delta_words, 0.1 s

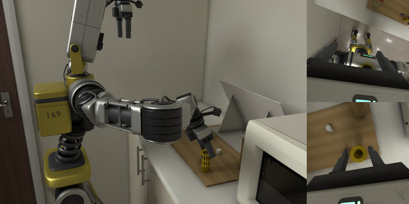R 200 421 769, 42 90 12, 28 0 -96, 56. L -130 23 1080, 0 100 0, 41 0 -91, 110. Base. Camera 1428, 0 30 96, 100 -1 0

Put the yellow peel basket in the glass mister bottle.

R right 0 close 19
